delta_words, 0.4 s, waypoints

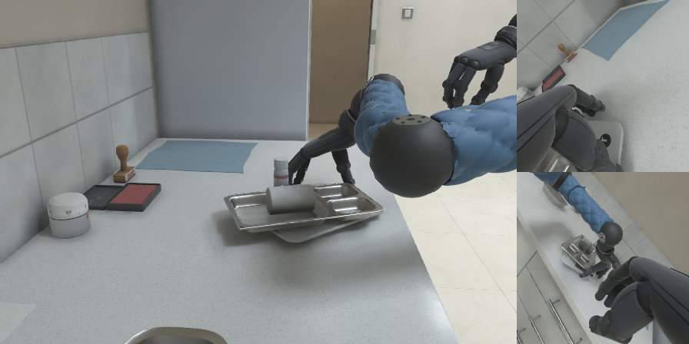R 409 176 912, -28 96 4, -92 -25 -31, 23, tips 17 27 123, 25 66 124, 6 67 125, -13 40 66. L 121 328 850, 0 100 2, 94 0 -33, 96, tips 19 16 121, 29 -102 125, 6 -107 125, -18 -109 121. Camera 345, 0 33 95, 100 1 0

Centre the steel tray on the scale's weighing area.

R right 0 tipaway 0 open 1t500500500i500500500m500500499r500500499 L left 12 down 1 near 70 tipaway 0 close 7t495495502i500496498m500500500r501506502
